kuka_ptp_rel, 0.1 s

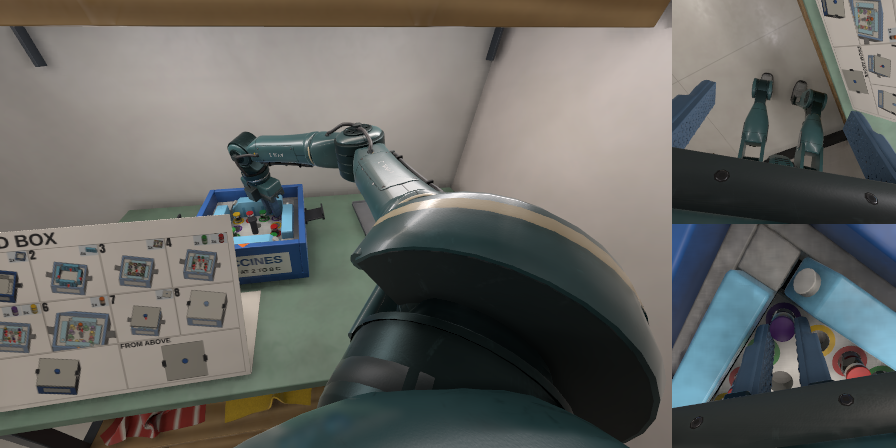R joints 89 52 -100 58 -97 84 103, 546 -501 888, -3 -22 -98, -99 10 1, 19. L joints 114 22 -78 76 108 -115 60, 470 103 1190, 0 0 -100, 0 -100 0, 110. Torso joints 369. Base. Head -59 38. Camera 74 -74 1310, 41 -68 -61, -86 -51 0

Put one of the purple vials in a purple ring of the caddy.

R: PTP_REL {A1 -0.02, A2 -0.03, A3 0.00, A4 -0.07, A5 0.01, A6 -0.01, A7 -0.04}
R: GRIP(11.3)
L: PTP_REL {A1 -0.01, A2 -0.03, A3 -0.01, A4 -0.05, A5 -0.01, A6 0.00, A7 -0.03}
